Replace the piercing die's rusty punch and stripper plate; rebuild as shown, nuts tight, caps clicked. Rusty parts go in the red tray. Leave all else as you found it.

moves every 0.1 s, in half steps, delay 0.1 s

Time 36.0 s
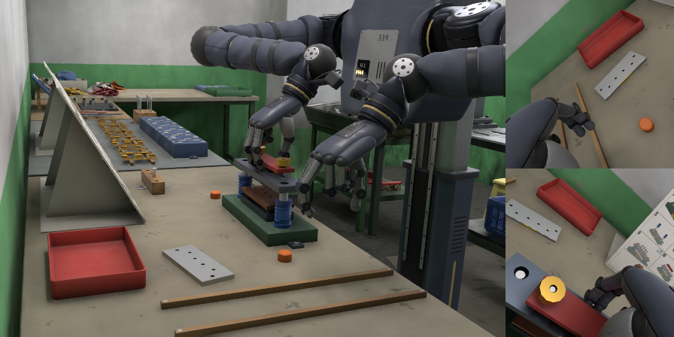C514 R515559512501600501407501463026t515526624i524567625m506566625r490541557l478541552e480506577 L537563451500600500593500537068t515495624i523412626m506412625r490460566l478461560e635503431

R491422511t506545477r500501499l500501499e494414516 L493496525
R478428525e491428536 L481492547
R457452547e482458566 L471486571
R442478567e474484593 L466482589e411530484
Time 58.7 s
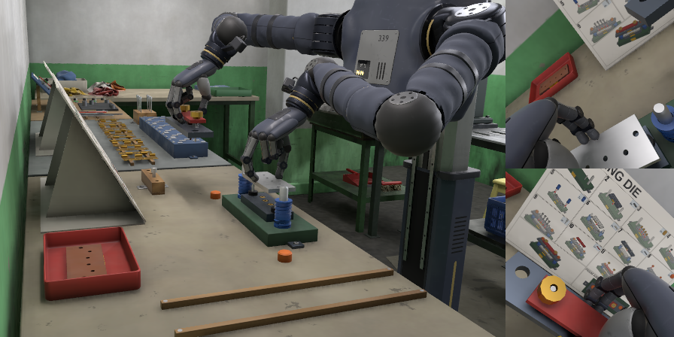C514 R469547564500600501407501463026t516526624i524567625m505566625r490542556l478542551e487494654 L513566512499600498590502544038t512479624i524428625m507424625r490457556l478459551e563531449

L504496499
L503500498
L503506498503500501500
L503508498
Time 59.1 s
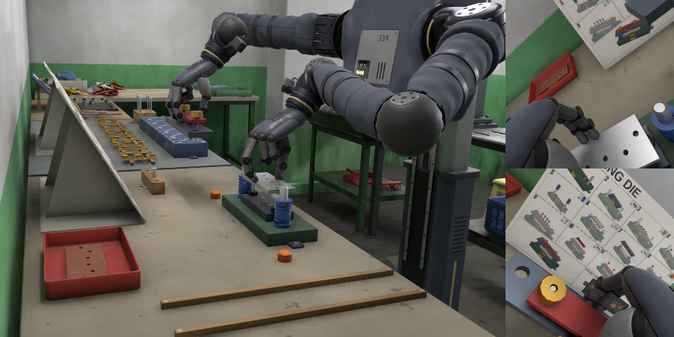C514 R469547564500600501407501463026t516526624i524567625m505566625r490542556l478542551e487494654 L513567512499600498590502543038t512479624i524428625m507424625r490457556l478459551e563531448

L504506499501498502500
L503504501
L503506501
L503506501
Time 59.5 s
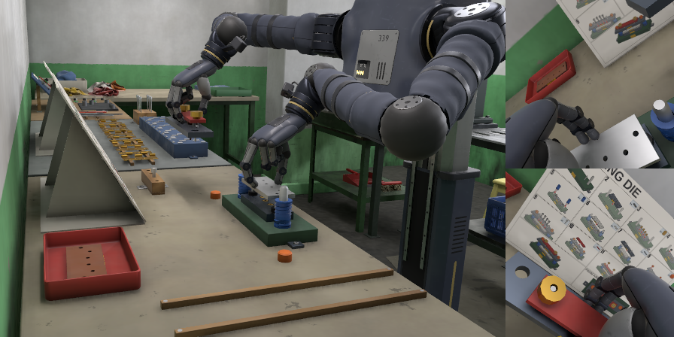C514 R469547564500600501407501463026t516526624i524567625m505566625r490542556l478542551e487494654 L513569512498600499590502544038t512479624i524428625m507424625r490457556l478459551e565532448

L504506499
L504506499
L504506499
L504508499
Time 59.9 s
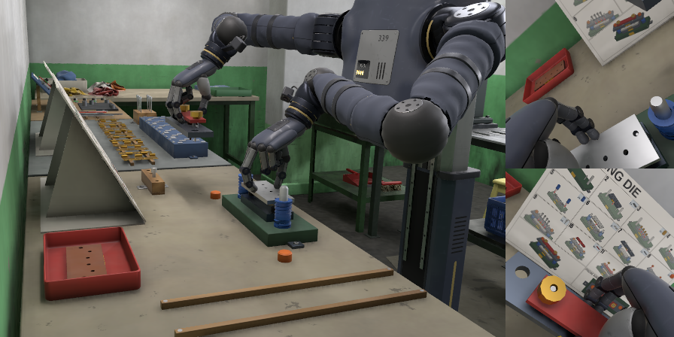C514 R469547564500600501407501463026t516526624i524567625m505566625r490542556l478542551e487494654 L513572512498600499590502544038t512479624i524428625m507424626r490457556l478459551e565533448

L504506499
L504504499
L504502499
L504498499
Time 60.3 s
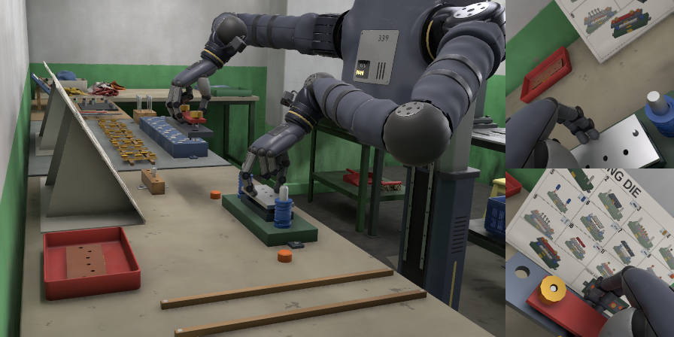C514 R469547564500600501407501463026t516526624i524567625m505566625r490542556l478542551e487494654 L513574512498600499590502544038t512479624i524428625m507424626r490457556l478459551e566534448

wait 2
L504500499t506465487i497516496m498519493r500501501l500500501
Lt504484496i498504499m499508497r500502503l501502502
Lt503506500i499490500m499494499r500501505l501502505
Lt503515500i500485500m499489500r500501505l501502507
R503488498 Lt503518500i501484500m499488500l500501506
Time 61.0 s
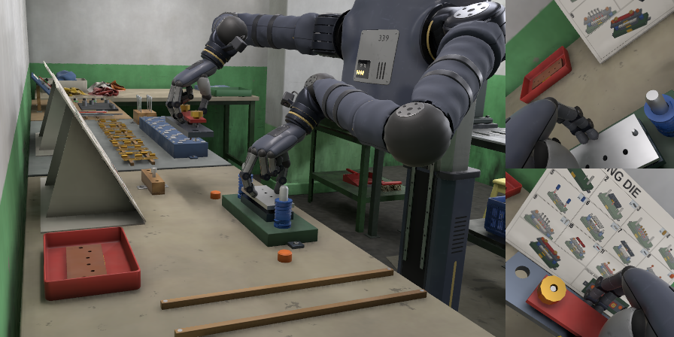C514 R469547564500600500407501463026t516526624i524567625m505566625r490542556l478542551e487494654 L513574512498600499590502544039t513479624i523426625m507423625r490458559l479460553e566535448

Lt502516500i500492500m500493500r500500502
R503488501 L503500501t500505500i500498500m500498500r500500502
R504486499 L503494501t500499500i500501500r500500502
R516486489 L503474501r500500502
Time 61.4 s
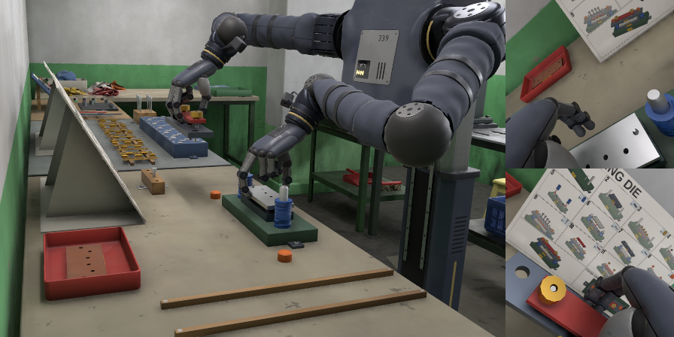C514 R469547564500600501407501463026t516526624i524567625m505566625r490542556l478542551e487494654 L513574512498600499590502544070t516497624i524412625m506412625r490459563l478461559e566535448

R531486471 L505452497501502502500
R545488452 L515440475500506500500r500501501e511460470
R554486441 L525438449500512500500r500501501
R563486432 L534452426500518500500
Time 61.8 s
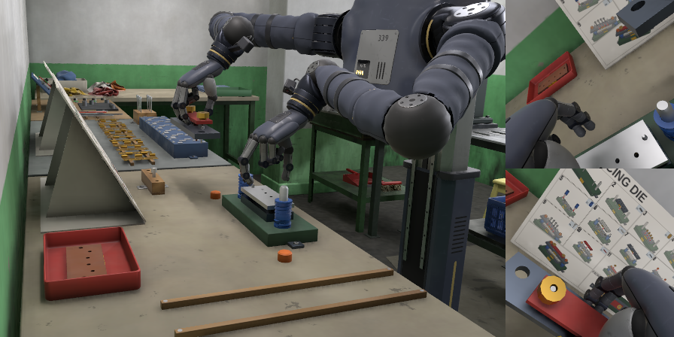C514 R474547558500600500407500463026t516526624i524567625m505566625r490542556l478542551e483493647 L514566510498600499591502542067t515494624i524413625m506412625r490459565l478461559e566530446

R566486430500498500500e466492402 L540474414502520499500r500500501
R567486432e473492394 L542488410502522499500
R563486437e483490390 L541496411500524500500
R562488435e488490391 L541500411500524500500
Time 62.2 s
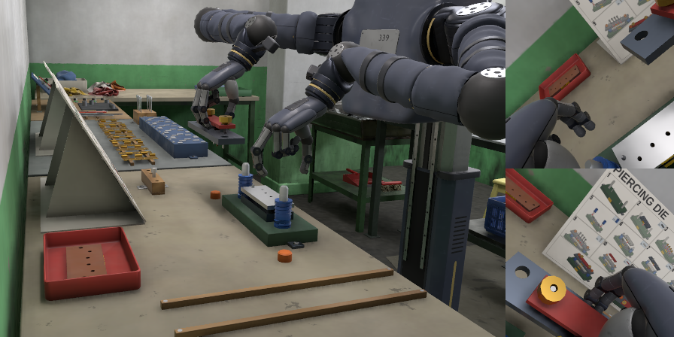C514 R487546543501600501407501462026t516526624i524567625m505566625r490542556l478542551e475492625 L521559492499600500596501528067t515494624i524413625m506412625r490460566l478461559e590519431

R562488435e497490390 L541504411500522500500
R564486434e506490389 L540506409500520500500
R564486434e514494390 L540510409502522499500
R561488436498498501500e519488401 L541512411502522499500
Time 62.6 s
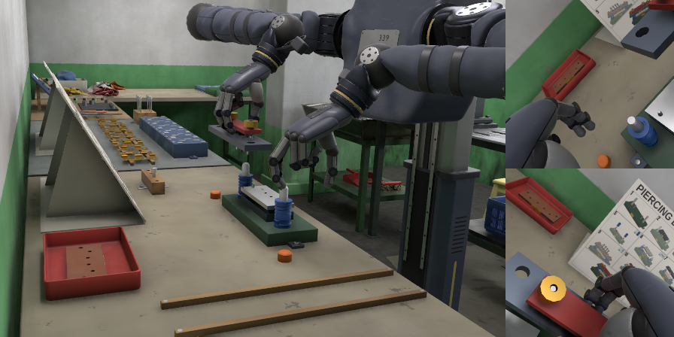C514 R501546528501600500407501462026t516526624i524567625m505566625r490542556l478542551e474491601 L529560471499600500599501511067t515494624i524413625m506412625r490459566l478461559e621509428

R557490441e526468411 L538512418500520500500
R545496452e528476425 L529510436498516501500
R535506466e520496448 L519506458498510501500
R517522483e511512470 L509502482500506500500
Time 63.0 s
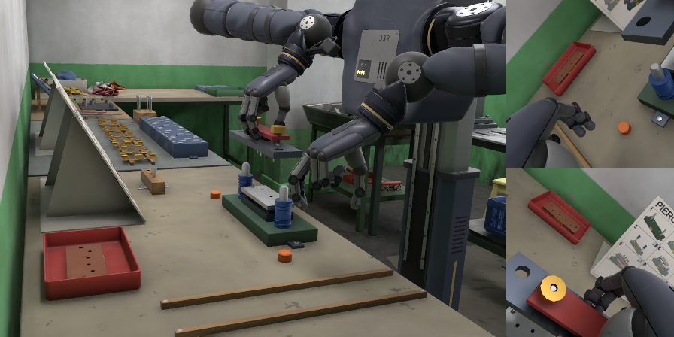C514 R513547514500600500408500461026t516526624i524567625m505566625r490542556l478542551e479489580 L536563453500600500600500496067t515494624i524413625m506412625r490459566l478461559e637501431

R505532497e505516487 L503500498
R499530503e501512497
R501522504e501516497 Le500504500
R502508503e500506500
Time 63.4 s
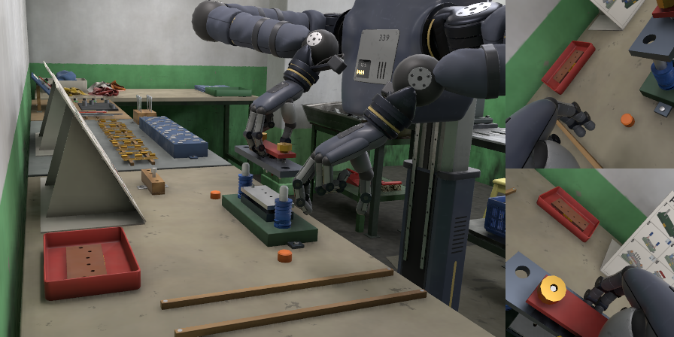C514 R515555511500600500408500461026t516526624i524567625m505566625r490542556l478542551e480492576 L537563451500600500600500494067t515494624i524413625m506412625r490459566l478461559e639501432

R503494501
hold
hold
hold
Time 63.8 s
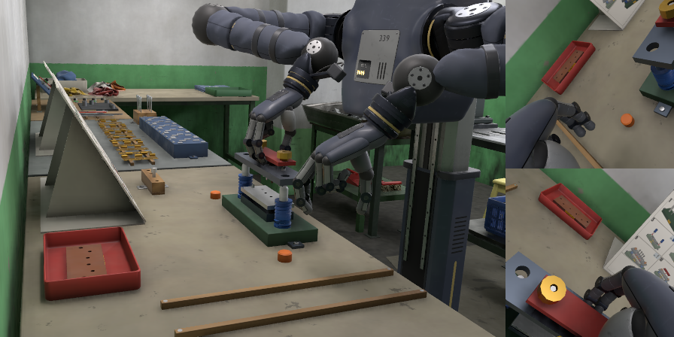C514 R515558511500600500408500461026t516526624i524567625m505566625r490542556l478542551e480494576 L537563451500600500600500494067t515494624i524413625m506412625r490459566l478461559e639501432

L503498501
R502486503 L503498501
R501486504
hold
R499490503
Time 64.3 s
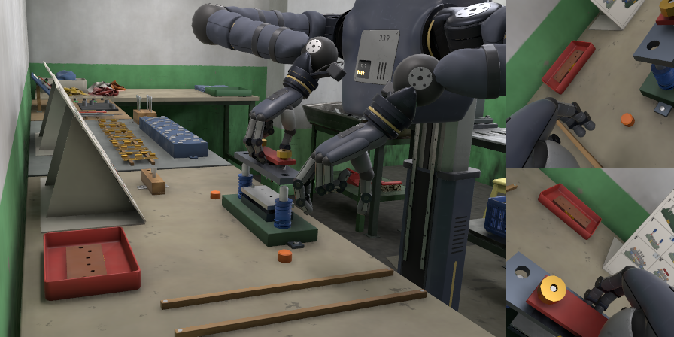C514 R515557512500600500408500461026t516526624i524567625m505566625r490542556l478542551e480494576 L538563450500600500600500494067t515494624i524413625m506412625r490459566l478461559e639501432

hold
hold
hold
R504498502
R504508502
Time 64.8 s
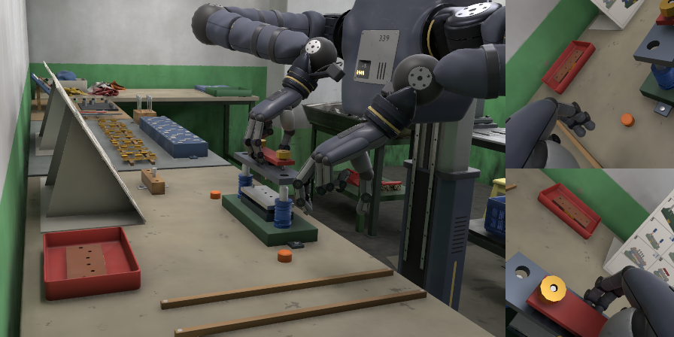C514 R514558512500600500408500461026t516526624i524567625m505566625r490542556l478542551e480494576 L538563451500600500600500494067t515494624i524413625m506412625r490459566l478461559e639501432

R501512502
R501512502
R503512501
R504510502
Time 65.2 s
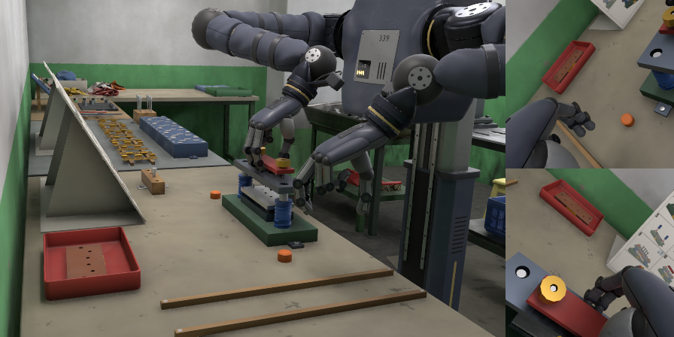C514 R514562512500600500408500461026t516526624i524567625m505566625r490542556l478542551e480497576 L537563451500600500600500494067t515494624i524413625m506412625r490459566l478461559e639501432

R501506502 L501498502
R501502502
hold
hold
